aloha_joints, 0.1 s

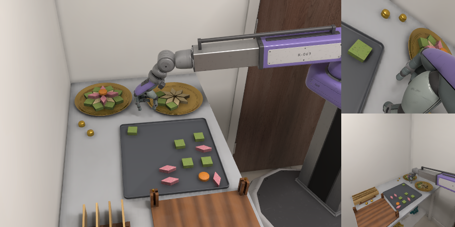R joints 31 82 216 -2 -54 5, 715 -386 883, -13 9 -99, 81 -57 -16, 24, tips 15 17 122, 15 77 123, 6 37 86, -8 32 78, -18 32 70. Torso joints 696. Camera 1209 662 1753, -40 -68 -61, -87 49 2
[0.538, 1.431, 0.216, -0.044, -0.945, 0.091, 0.26, 0.015, 0.017, 0.122, 0.015, 0.077, 0.123, 0.006, 0.037, 0.086, -0.008, 0.032, 0.078, -0.018, 0.032, 0.070, 0.696]

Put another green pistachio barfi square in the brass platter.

[0.472, 1.416, 0.223, -0.062, -0.839, 0.116, 0.27, 0.015, 0.017, 0.122, 0.015, 0.077, 0.123, 0.006, 0.037, 0.086, -0.008, 0.032, 0.078, -0.018, 0.033, 0.070, 0.696]
